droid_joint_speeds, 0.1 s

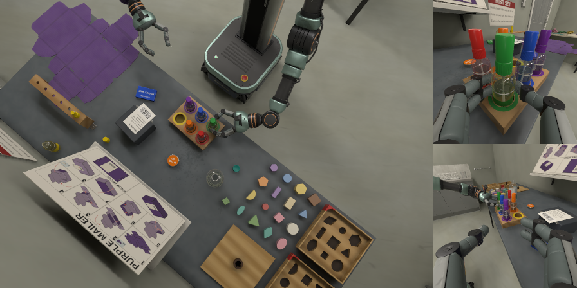R joints 9 10 88 81 -73 13, 547 -87 179, 33 90 -28, 94 -34 -1, 54, tips 0 -36 145, 12 35 146, -12 35 147. L joints 24 19 40 104 -62 -20, 633 258 63, 62 -73 -27, -76 -64 -2, 31, tips 0 22 144, 12 -26 147, -12 -26 147. Torso joints 843. Base. Camera 860 446 1303, -13 -10 -99, -63 78 0

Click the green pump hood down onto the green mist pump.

[0.00, 0.00, 0.00, 0.00, 0.00, 0.00, 0.57, 0.000, 0.000, 0.000, 0.000, 0.000, 0.000, 0.000, 0.000, 0.000, 0.00, 0.00, 0.00, 0.00, 0.00, 0.00, 0.88, 0.000, 0.000, 0.000, 0.000, 0.000, 0.000, 0.000, 0.000, 0.000, 0.000, 0.000, 0.000, 0.00]
